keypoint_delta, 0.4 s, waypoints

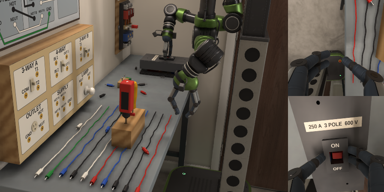R 144 543 1926, 1 100 1, 26 -1 97, 44, tips 0 -30 145, 12 31 147, -12 31 146. L 161 540 1190, -1 100 -5, -93 1 38, 25, tips 0 21 146, 12 -20 147, -12 -21 147. Base. Camera 1492, 1 38 93, 100 -4 0

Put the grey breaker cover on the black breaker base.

R500510500504499514497500485t500520494i500482495m500482496 L500500500496500502504500498t500501500i500500500m500500500 B500500500
